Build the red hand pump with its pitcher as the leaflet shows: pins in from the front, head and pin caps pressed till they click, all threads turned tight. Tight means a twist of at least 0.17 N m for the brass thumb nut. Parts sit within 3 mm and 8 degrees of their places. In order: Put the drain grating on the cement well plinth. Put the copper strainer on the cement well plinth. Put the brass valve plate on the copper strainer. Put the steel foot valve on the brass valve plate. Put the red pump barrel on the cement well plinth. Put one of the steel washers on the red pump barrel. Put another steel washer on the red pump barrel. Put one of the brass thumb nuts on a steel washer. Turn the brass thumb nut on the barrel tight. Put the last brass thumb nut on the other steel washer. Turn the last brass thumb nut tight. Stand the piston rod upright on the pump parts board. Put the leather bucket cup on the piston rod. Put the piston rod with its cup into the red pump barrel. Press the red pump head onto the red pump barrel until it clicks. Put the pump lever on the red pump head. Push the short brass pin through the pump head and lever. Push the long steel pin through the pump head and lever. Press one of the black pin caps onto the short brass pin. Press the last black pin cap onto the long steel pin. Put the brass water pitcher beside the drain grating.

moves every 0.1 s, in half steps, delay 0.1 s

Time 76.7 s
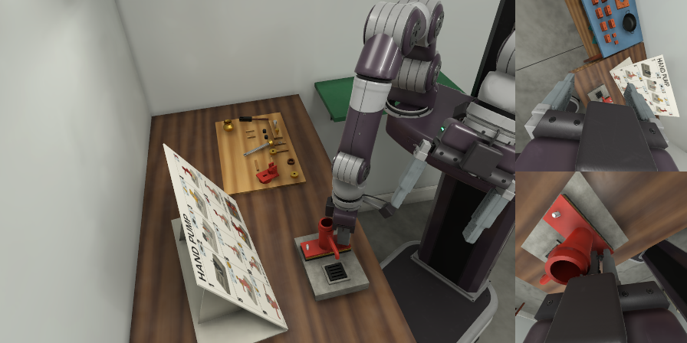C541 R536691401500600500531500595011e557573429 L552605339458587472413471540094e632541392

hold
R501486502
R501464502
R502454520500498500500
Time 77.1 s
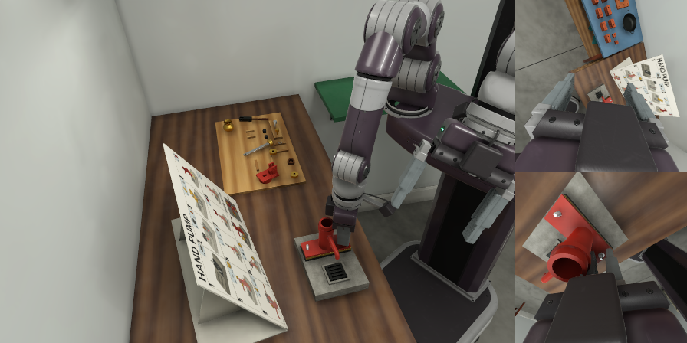C541 R536689401500600500531500595020e557572430 L551606338458587472413471540094e632541392

R503462552500492500500
R500478589499488498500
R493490616499486498500
R482496630502484499504
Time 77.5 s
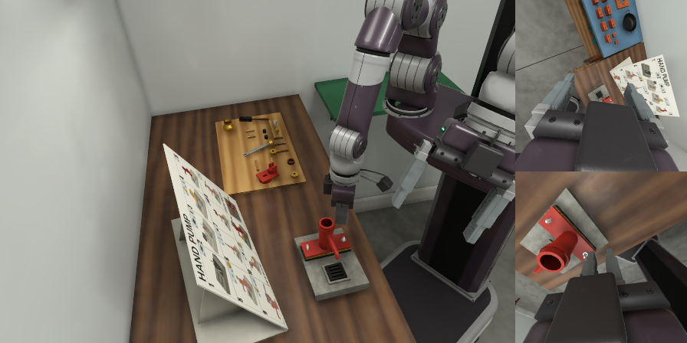C541 R536683414500600499525501597020e558565438 L552605338458587473413471540094e632541392

R470496632503484501500
R460496631503486501500
R457496631504488502500
R456496629504486502500
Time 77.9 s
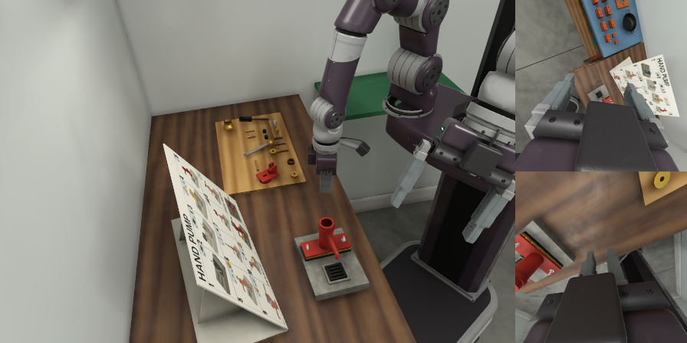C541 R529682442501600498514501599024e554560454 L551605339458587473413471540094e632541392

R457498631504486502500
R460504631504486502500
R460508631504486502500
R460510631505486501500
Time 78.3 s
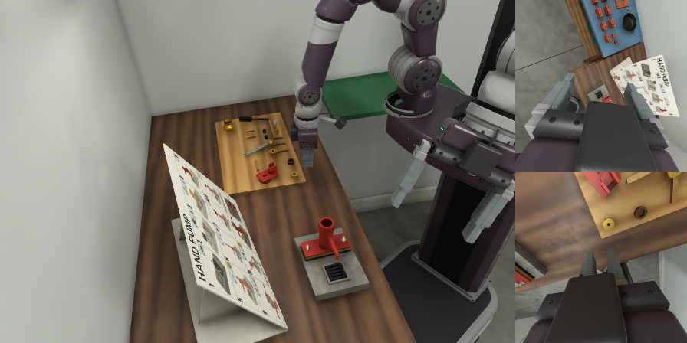C541 R521682466500600498505502600024e548560470 L551605339458587473413471540094e632541392

R457510631504486500500
R454512630504486500500
R451514629504484500500
R459520618503486501500
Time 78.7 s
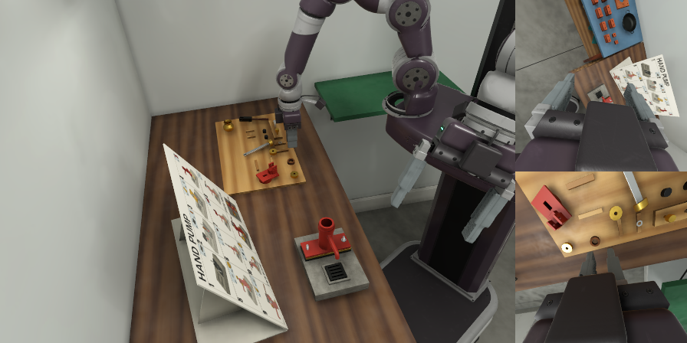C541 R511684493501600499495502600024e542565486 L551605339458587473413471540094e632541392

R468528598503488501500
R479536566504492502500
R491542531504496502500
R500534507
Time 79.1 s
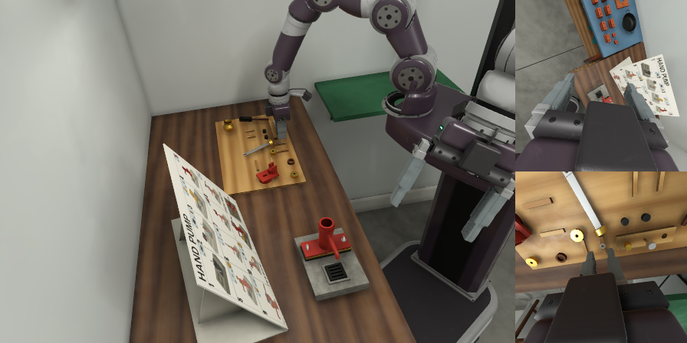C541 R504690513501600499486501599024e537573499 L551605339458586472413471540094e632541392

R502516499
hold
R503500501
hold
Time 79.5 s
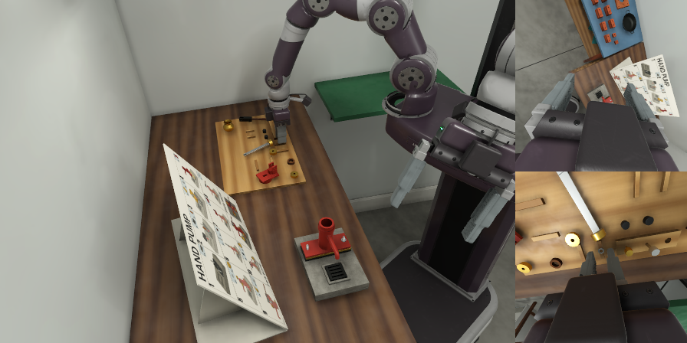C541 R504695514500600500485500599024e535577500 L551605339458587472413471540094e632541392

hold
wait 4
R502504499
R502512499
R502514499
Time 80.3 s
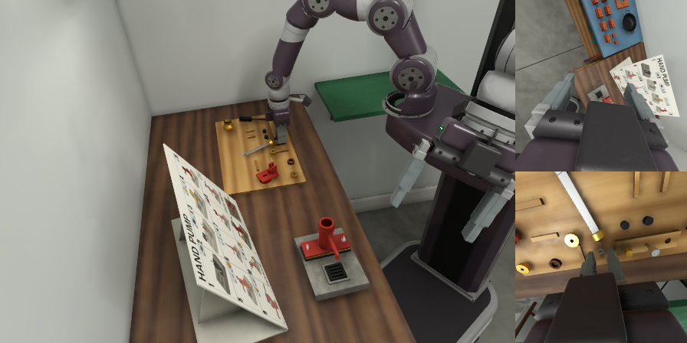C541 R504696514500600500485500599024e534577500 L551605339458587472413471540094e632541392

R503512501
hold
R503502498
hold
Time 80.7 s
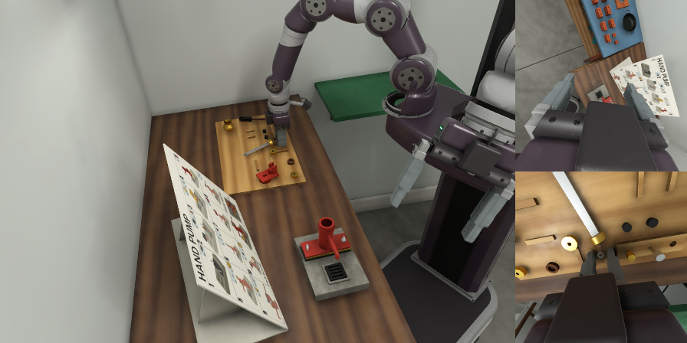C541 R504699514500600500485500599024e533579501 L551605339458587472413471540094e632541392

R502498499500500500476
hold
R503498501
hold
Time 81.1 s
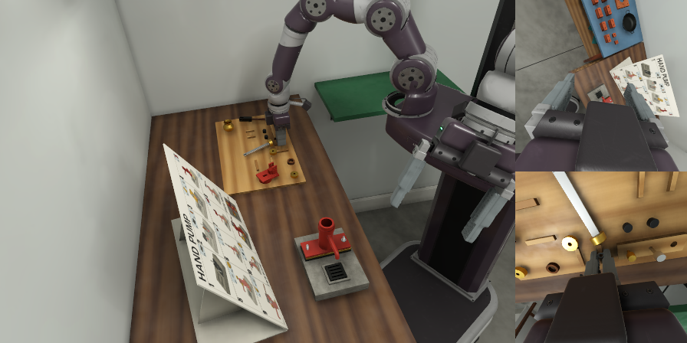C541 R504699514500600500485500599011e533580500 L551605339458587472413471540094e632541392

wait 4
R503496498
hold
hold
hold
R503476501
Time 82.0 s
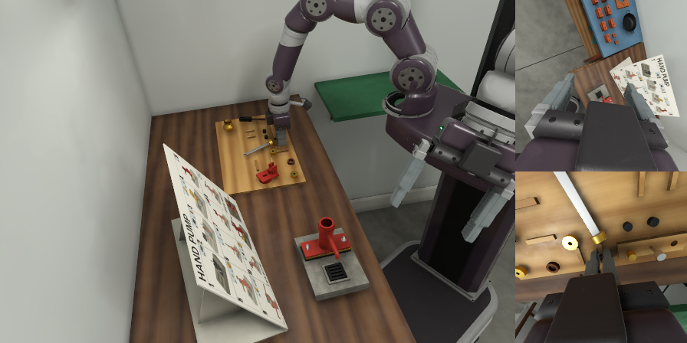C541 R504699514500600500485500599011e533579500 L551605339458587472413471540094e632541392

R504454495500498500500
R504452472499484498500
R503462447499466498500
R505476422498450497500
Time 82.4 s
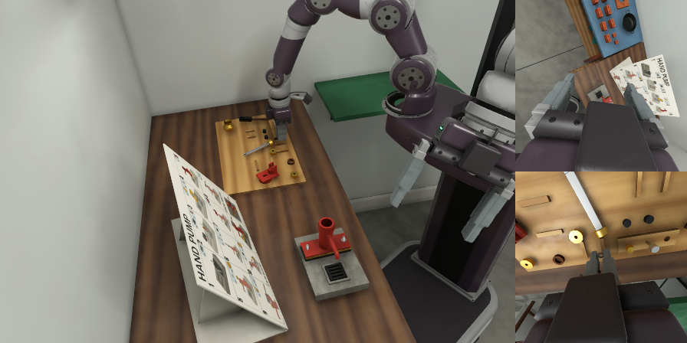C541 R504692512500600500480500598011e536574498 L551605339458587472413471540094e632541392

R506486408498442497500
R508490400498438497500
R511490393497436495500
R509488387495436496500
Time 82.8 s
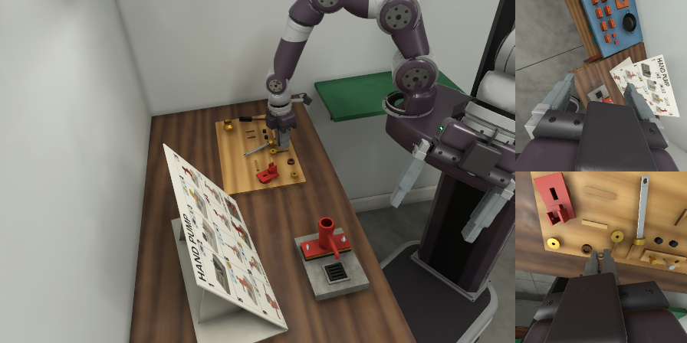C541 R505688493503600501443501582011e536570486 L551605339458587472413471540094e632541392

R507486384496436498500
R508486385496436498500
R508486388495436499500
R507486391495438499500
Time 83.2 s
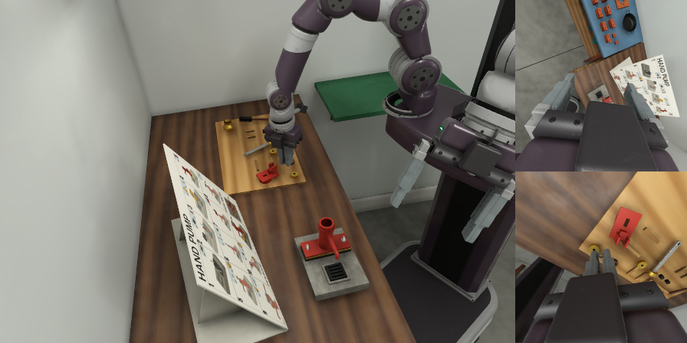C541 R506686469505600502412504548011e537568471 L551605339458587472413471540094e632541392

R508486393496438500500
R510488392496436500500
R513490390496436500500
R514490387497436499500
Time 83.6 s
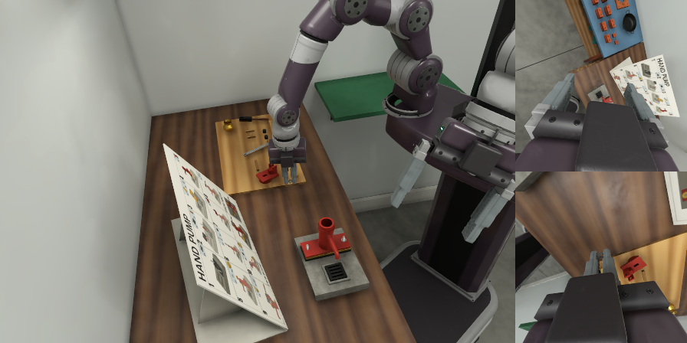C541 R507684449505600502401504509011e540567458 L551605339458587472413471540094e632541392

R513488385496436500500
R514486387496436500500
R511484391495438503500
R512486395495438503500
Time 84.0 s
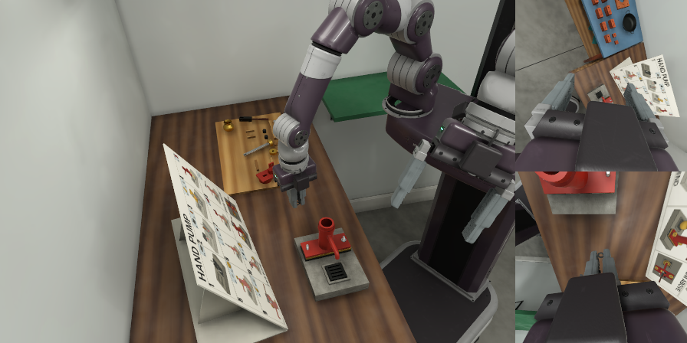C541 R510681422503600503410504457011e544568445 L551605339458587472413471540094e632541392

R510488401495438503500
R511498414495444503500
R511512433497456502500
R508530463496474500500
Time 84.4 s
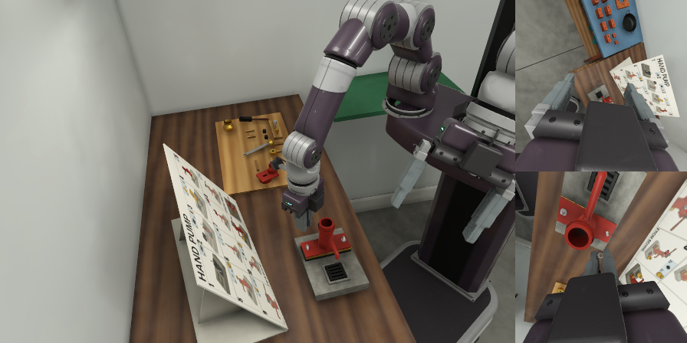C541 R512679402500600502436502423011e547572434 L552605339458587472413471540094e632541392

R502540487
R500528500
hold
R501500502
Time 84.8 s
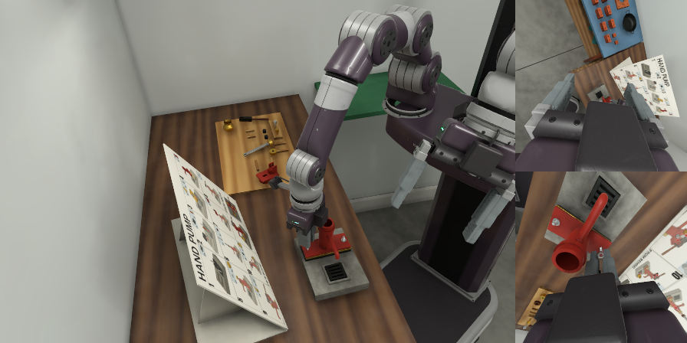C541 R513685397500600500446501416011e546577430 L551606338458587472413471540094e632541392

hold
hold
hold
hold
hold
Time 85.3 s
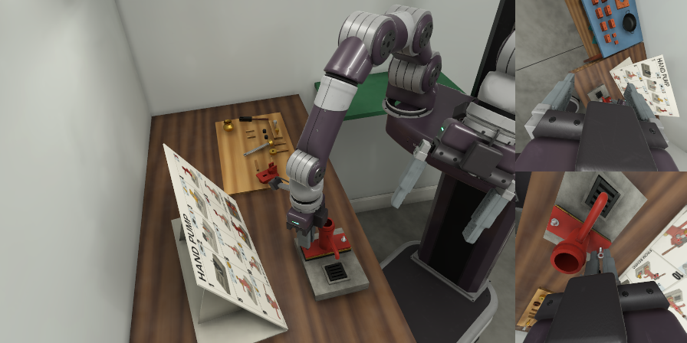C541 R513686397500600500446500416011e546577430 L551606339458587472413471540094e632541392

hold
R501502502
R499508503
R499508503
R501504502
R503506501
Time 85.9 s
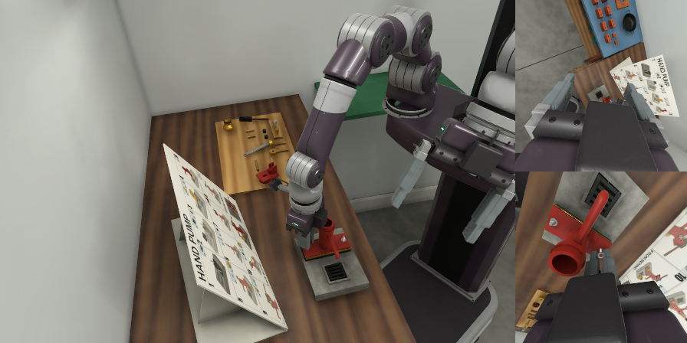C541 R513687397500600500445500416011e545578430 L551606339458587472413471540094e632541392

R503512501
R501514502
R501514502
hold
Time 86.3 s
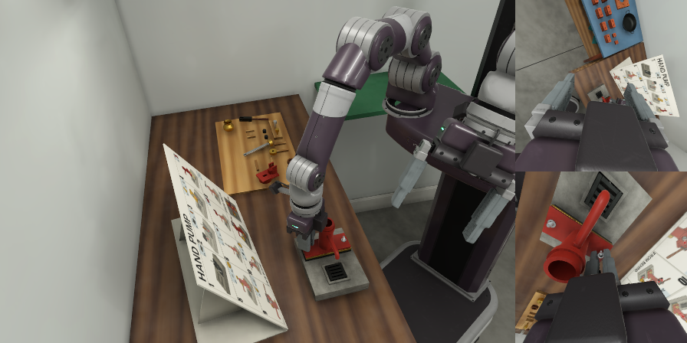C541 R513690397500600500446500416011e545580429 L552605339458587472413471540094e632541392

hold
hold
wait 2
R499498503
hold
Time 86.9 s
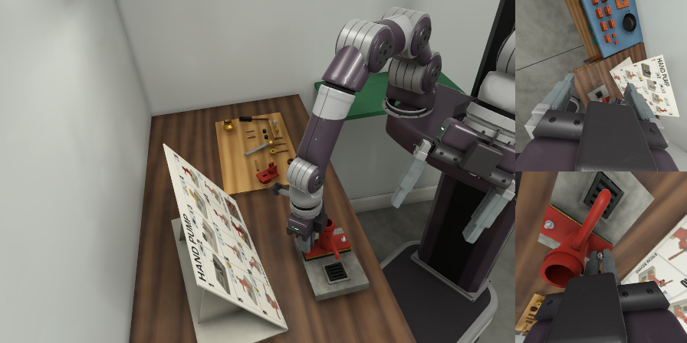C541 R513691397500600500446500416011e544580429 L552605339458587472413471540094e632541392

hold
R501498502500500500510
R501498502500500500509
hold
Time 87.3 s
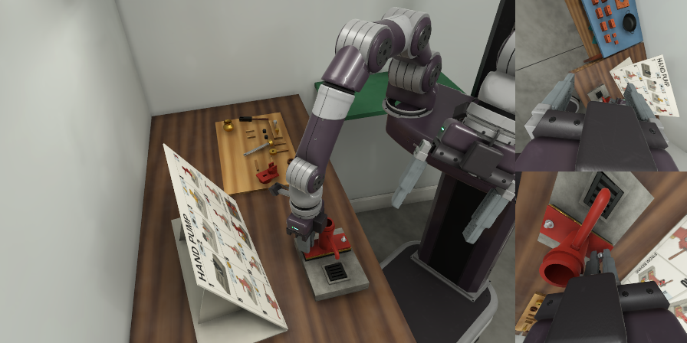C541 R513691397500600500445500416011e544580429 L552606338458587472413471540094e632541392

hold
R501496502
R501476502
R500456507500502500500
R495456535500518500500
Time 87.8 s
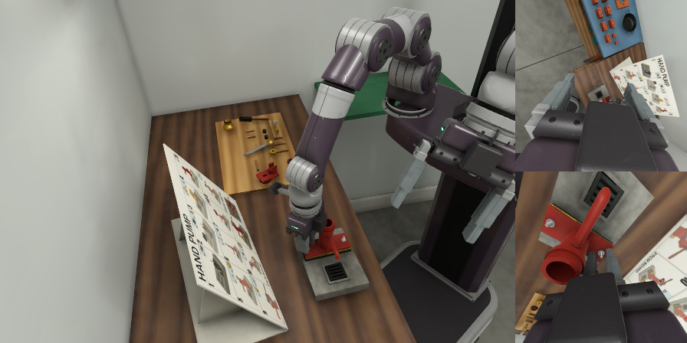C541 R513689397500600500445500416020e545579430 L551606338458587472413471540094e632541392

R488470570502534499500
R481488605503548498500
R477500626502558496516
R478504634502560496500
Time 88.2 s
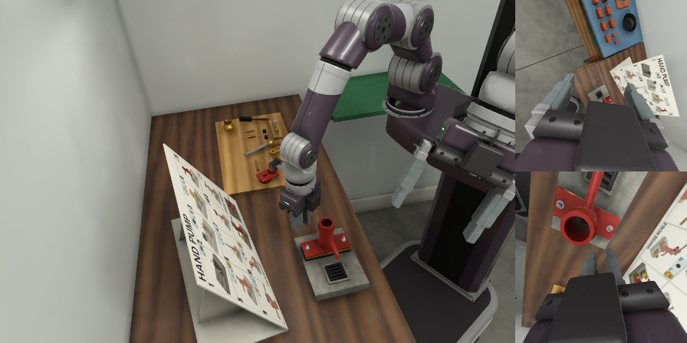C541 R510683410501600500428501430020e544572439 L552605339458587473413471540094e632541392

R477502637503558498500
R479502636503558498500
R479502636503558498500
R479504636504560500500
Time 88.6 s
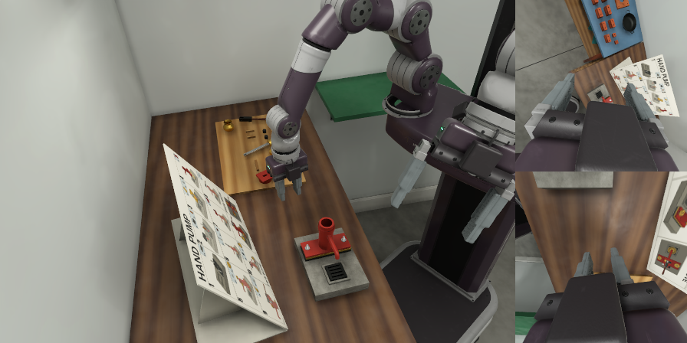C541 R505683439503600500406503467036e540568454 L551605339458587473413471540094e632541392

R482506637504560500500
R484506638503558501500
R484506638504558502500
R482506637505560504500
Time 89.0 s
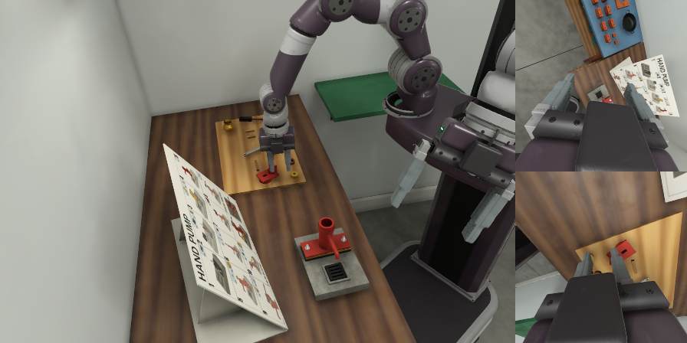C541 R500685468504600499401504510036e536568471 L551605339458587473413471540094e632541392

R481508632505562504500
R484514614504556502500
R489524591504544502500
R494536552504526502500
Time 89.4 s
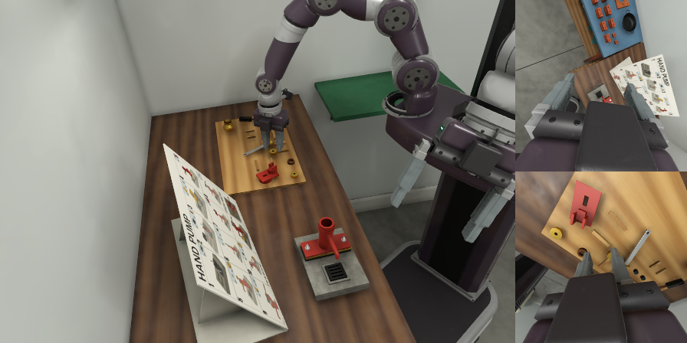C541 R497687494501600499414502551036e534571487 L551605339458587472413471540094e632541392

R500540519
R501526502
hold
hold
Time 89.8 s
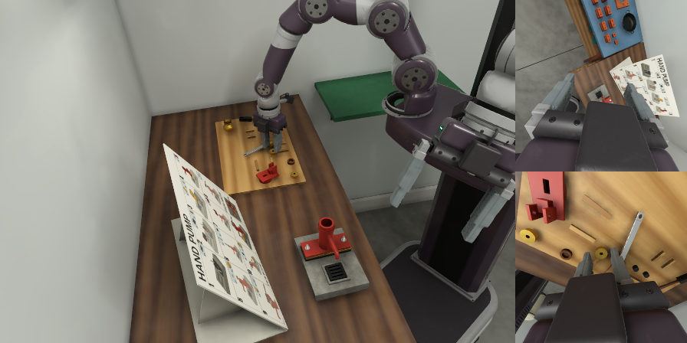C541 R496694501501600500420501560036e531577491 L551605339458587472413471540094e632541392

hold
hold
hold
hold
hold
